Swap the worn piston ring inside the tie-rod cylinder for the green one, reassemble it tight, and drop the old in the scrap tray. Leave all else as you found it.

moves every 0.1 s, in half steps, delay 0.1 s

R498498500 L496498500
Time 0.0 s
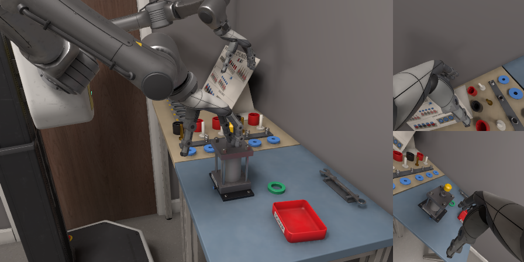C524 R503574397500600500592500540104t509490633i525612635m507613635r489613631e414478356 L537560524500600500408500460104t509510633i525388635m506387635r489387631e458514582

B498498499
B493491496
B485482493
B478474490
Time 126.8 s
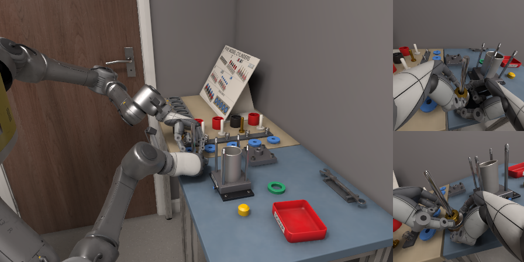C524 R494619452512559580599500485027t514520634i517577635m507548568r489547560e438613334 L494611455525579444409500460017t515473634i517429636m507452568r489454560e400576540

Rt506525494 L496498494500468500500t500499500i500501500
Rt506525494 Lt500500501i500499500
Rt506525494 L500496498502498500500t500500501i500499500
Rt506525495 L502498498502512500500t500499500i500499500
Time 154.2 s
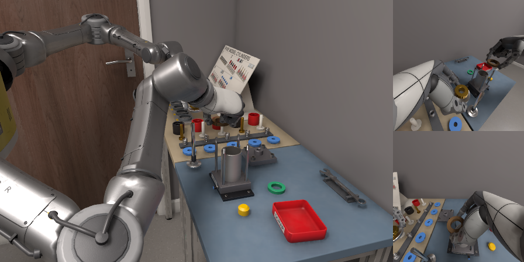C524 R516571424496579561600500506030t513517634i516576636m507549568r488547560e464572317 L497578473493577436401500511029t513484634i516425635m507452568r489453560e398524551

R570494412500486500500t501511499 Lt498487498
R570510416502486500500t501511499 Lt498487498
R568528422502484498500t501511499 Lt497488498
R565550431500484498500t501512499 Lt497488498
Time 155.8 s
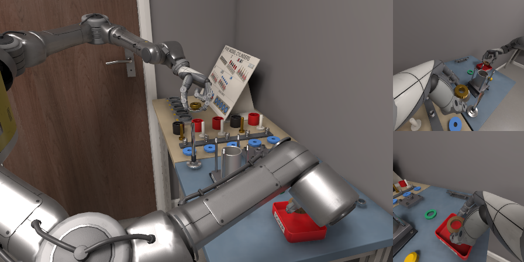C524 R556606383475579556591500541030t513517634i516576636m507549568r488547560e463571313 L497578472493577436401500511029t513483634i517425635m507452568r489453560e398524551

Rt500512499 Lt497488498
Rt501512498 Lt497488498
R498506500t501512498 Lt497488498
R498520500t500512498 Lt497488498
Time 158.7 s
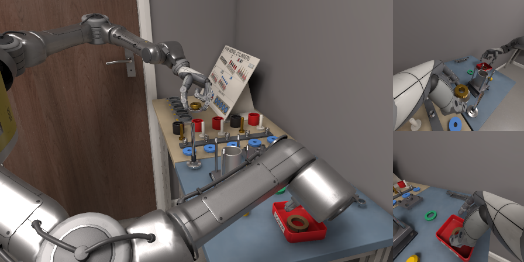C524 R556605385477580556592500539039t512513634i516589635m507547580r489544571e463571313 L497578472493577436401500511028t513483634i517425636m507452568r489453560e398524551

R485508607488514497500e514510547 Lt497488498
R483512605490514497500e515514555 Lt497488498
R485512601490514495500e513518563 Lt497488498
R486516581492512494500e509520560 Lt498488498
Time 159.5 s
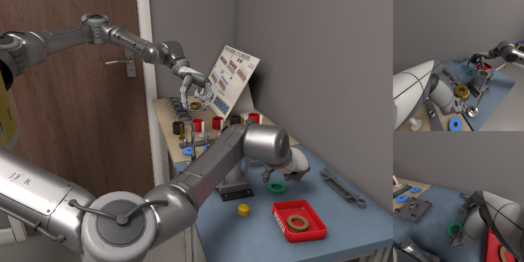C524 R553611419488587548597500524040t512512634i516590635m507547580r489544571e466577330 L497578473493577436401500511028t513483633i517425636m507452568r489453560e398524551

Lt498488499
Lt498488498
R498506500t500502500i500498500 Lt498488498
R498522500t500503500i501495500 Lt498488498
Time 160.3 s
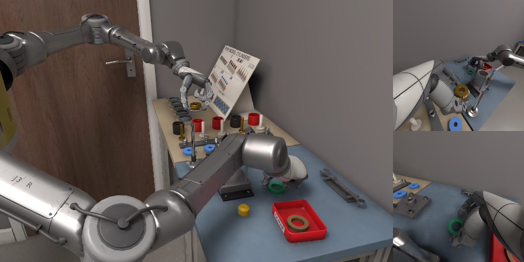C524 R553617419488587548597500524038t512513634i516587635m507547580r489544571e465580332 L497578473493577436401500511028t513483634i517425636m507452568r489453560e398524551

Rt500499500i500500501m500500501 Lt498488498
Rt500499500i500503500m500500501r500500501 Lt498488498
Rt500502500i500495500 L498498498t498488498
Rt501503500 Lt498488498
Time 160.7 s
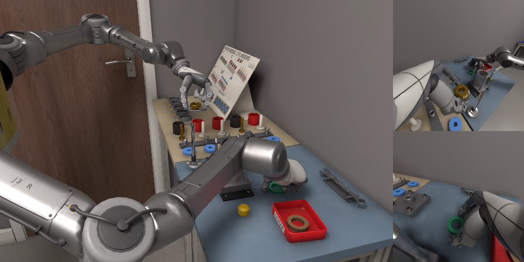C524 R553619419488587548597500524038t512513634i516587636m507547581r489544572e465581332 L497578473493577436401500511028t513483634i517425636m507452568r489453560e398524551

Rt501504500i500495500 Lt498488499
Ri500495500 Lt498488499
Rt500503500i500495500 Lt498488499
Rt501503500i500495500 Lt498488498
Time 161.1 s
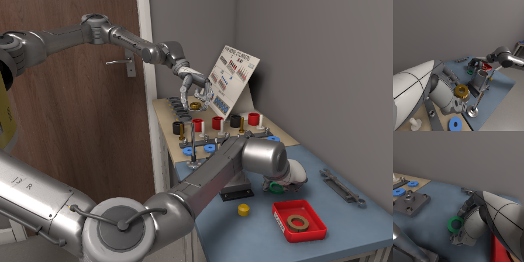C524 R553619419488587548597500524031t513517634i516581635m507547581r489544572e465581332 L497578473493577436401500511029t513483634i517425636m507452568r489453560e398524551

Rt500501500i500498500 Lt498488498
Rt500505500i500495499m500500498r500500498 Lt498488498
Rt500507499i501492498m500500496r500500497 Lt498488498
Rt500507499r500500497 Lt498488498
Rt501509499i501491499m500500496r500500497 Lt498488498
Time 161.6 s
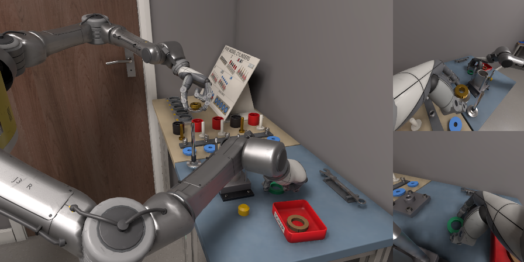C524 R553619419488587548597500524029t513517634i516578635m507547579r489544570e465581332 L497578473493577436401500511028t513483634i517425636m507452568r489453560e398524551

Rt500509499m500500497r500500497 Lt498488498
R498486498t500509499i500492499m500500497r500500497 Lt498488498
R498462498t500509499m500500497r500500497 Lt498488498
R496434498500504502500 Lt498488498
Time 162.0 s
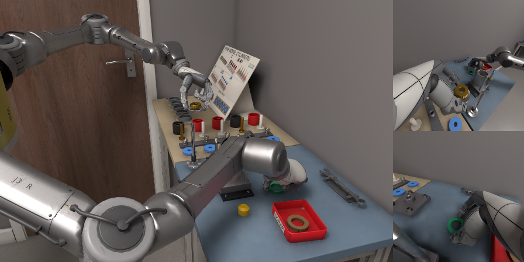C524 R553618419488587548597500524029t513518634i516577636m507547574r489544566e465580332 L497579473493577436401500511028t513483634i517425636m507452568r489453560e398524551

R496410498500508502500t500509499m500500497r500501497 Lt498488499
R494398500500510500500t500505499i501495499m500500497r500501497 Lt498488499
R492396502500510500500t500498501i500503501m500500508r500499507e518456497 Lt498488499
R494434500500506500500t500500501i500500501e514468499 Lt499488498
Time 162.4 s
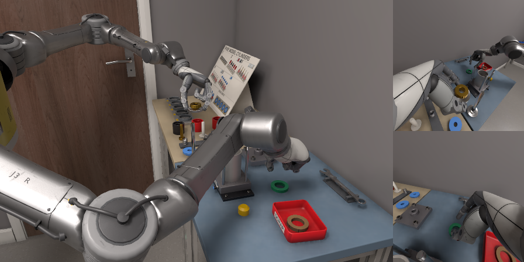C524 R552600419491587549598500519016t515526633i517570634m507547571r489545563e467574330 L497578473493577436401500511029t513483634i517425636m507452568r489453560e398524551

Rt500501501i499500501 Lt499488498
Rt501504501 Lt499488498
R498498498t501505500i500496500 L498498498t499488498
Rt501505500i500496500 Lt499488498
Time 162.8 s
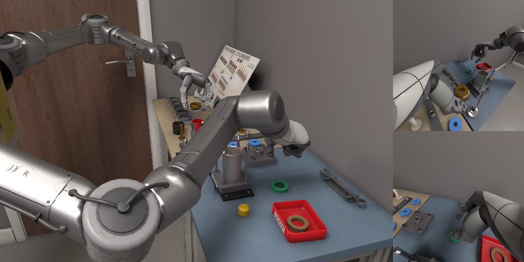C524 R552592420492587549599500516015t515527634i516570635m507547580r489543571e469570329 L497579473493577436401500511028t513483634i517425636m507452568r489453560e398524551

Rt501505500i500496500 Lt499488498
Ri500496500 Lt499488498
Rt501504500i501496500 Lt499488499
Rt501504500i501496500 Lt499488499
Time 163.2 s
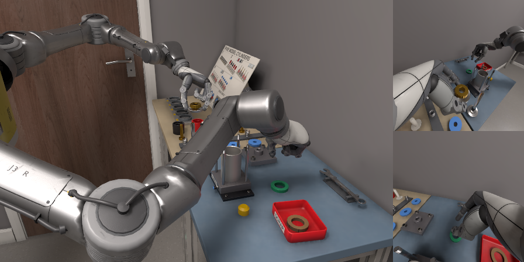C524 R552592420492587549599500516007t516533634i517565635m507547580r489543571e469570329 L497579473493577436401500511028t513483634i517425636m507452568r489453560e398524551

Rt501504500i501496500 Lt499488499
Rt501504500i500496500 Lt499488498
Rt501504500i500496500 Lt499488498
Rt501504500i500496500 Lt499488498
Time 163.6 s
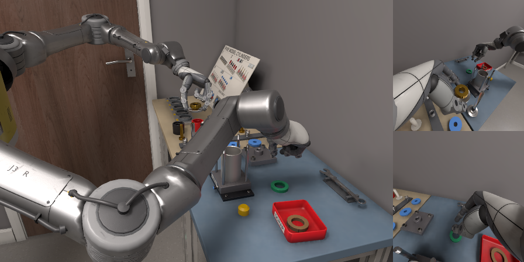C524 R552592420492587549599500516000t516538634i518560635m507547580r489543571e469570329 L497579473493577436401500511028t513483634i517425636m507452568r489453560e398524551

Rt501504500i501496500 Lt499488498
R500504500t499498500i499505500 Lt499488498
R504524500500498500500t499493500i499510500 Lt499488498
R510546501500494500500t498490500i498513500 Lt499488499
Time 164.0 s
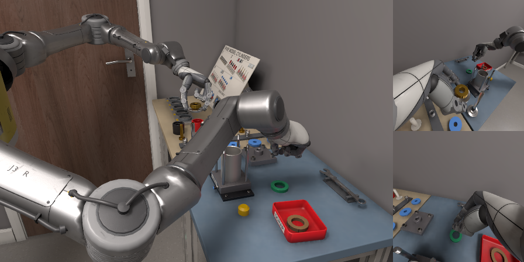C524 R552593420492587549599500516000t517541634i518557636m507547580r489543571e469570329 L497579473493577436401500511028t513483634i517425636m507452568r489453560e398524551

R514564503500490498500t498489500i499513500 Lt499488499
R514572503500490498500t498489500i499512500 Lt499488499
R508560502500494500500t498488500i500512500 Lt499488498
R502538500t498488500i500512500 Lt499488498
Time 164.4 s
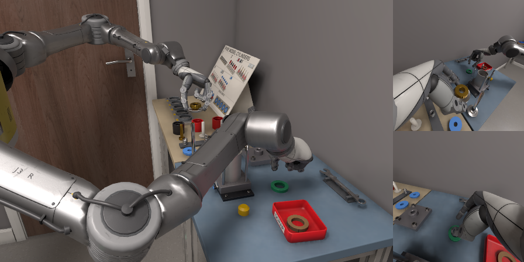C524 R555606420489587548597500523015t515529634i516573635m507547580r489543571e468574333 L497579473493577436401500511028t513483634i517425636m507452568r489453560e398524551

R500516498t498488500i500511500 Lt499488498
R498502498500500498500t499490500i500509500 Lt499488498
Lt499488498
Ri500503500 Lt499488498
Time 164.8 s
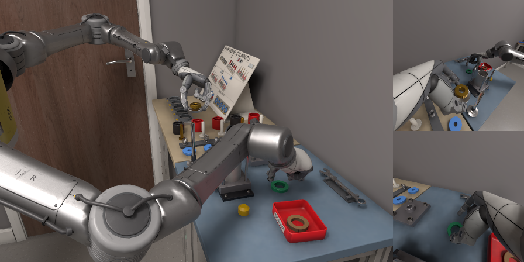C524 R556611421488587548597500524036t513515634i516587636m507547580r489543571e467576334 L497579473493577436401500511028t513483634i517425636m507452568r489453560e398524551

Lt499488499
Lt499488499
R498504500 Lt499488499
R496520500502500500500t500505500i500495500m500500499r500501499 Lt499488498
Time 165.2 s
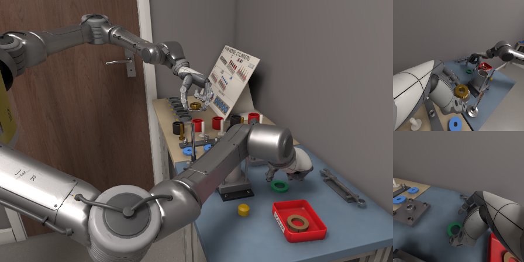C524 R556611421489587548597500524040t512512634i516589636m507547580r489543571e467576334 L497579473493577436401500511028t513483634i517425636m507452568r489453560e398524551

R496532500t500501500i500498500m500500501r500501500 Lt499488498
R498534500t500501500i500498500m499500500 Lt499488498
R498528500i500501500m500500501r500500501 Lt499488498
R498514498500500500500 Lt499488498
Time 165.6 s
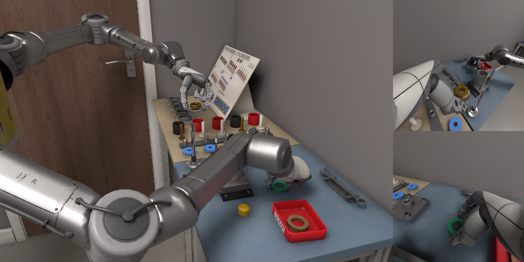C524 R556618421488587549597500524037t512514634i516587636m507547580r489544571e466579335 L497579473493577436401500511028t513483634i517425636m507452568r489453560e398524551

Rt500501500 Lt499488498
Lt499488499
Lt499488499
R498502500500500500500 Lt499488499
